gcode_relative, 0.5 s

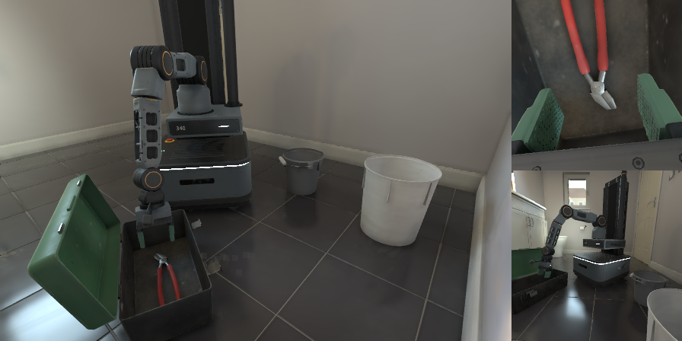R 553 -90 134, 25 3 -97, 34 -94 6, 73. Camera 1211 162 637, -91 8 -41, 9 100 -2

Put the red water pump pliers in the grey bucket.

G91 G1 X20.7 Y8.3 Z-41.5 A4.1 B-5.8 C-0.3 S73.2
